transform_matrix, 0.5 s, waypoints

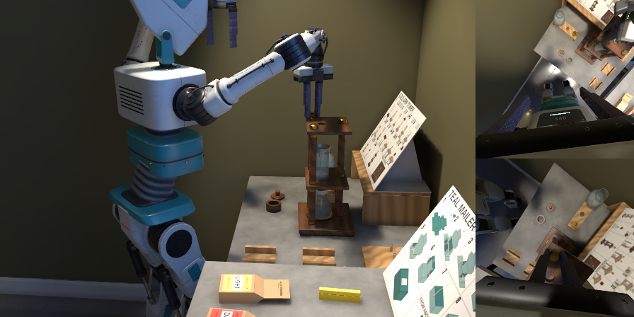R 483 -274 1111, 0 0 -100, 95 -30 0, 27. L 302 4 1351, 0 0 -100, 0 -100 0, 128. Base. Camera -721 -1444 1555, 56 75 -34, 80 -61 -3
right matrix: 0.300 0.954 -0.001 0.483 0.954 -0.300 0.000 -0.274 -0.001 -0.001 -1.000 1.111; gripper: 0.027
left matrix: 1.000 0.001 0.002 0.302 0.001 -1.000 -0.001 0.004 0.002 0.001 -1.000 1.351; gripper: 0.128
base: 0.000 0.000 0.000

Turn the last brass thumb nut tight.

right matrix: 0.203 0.979 -0.003 0.482 0.979 -0.203 -0.001 -0.274 -0.002 -0.003 -1.000 1.111; gripper: 0.039
left matrix: 1.000 0.001 0.001 0.303 0.001 -1.000 -0.001 0.004 0.001 0.001 -1.000 1.350
